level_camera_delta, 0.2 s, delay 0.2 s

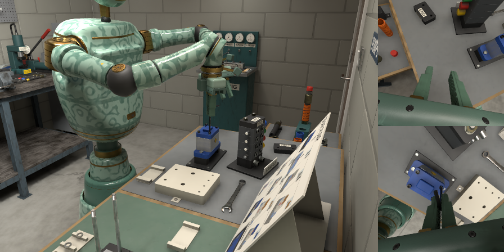R 71 313 955, 0 100 0, 37 0 -93, 5. L 156 330 1227, 30 82 -49, -85 0 -52, 30. Base. Camera 506, 0 35 93, 100 0 0

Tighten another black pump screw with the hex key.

R500501498500606500495 L500500500 B500500500
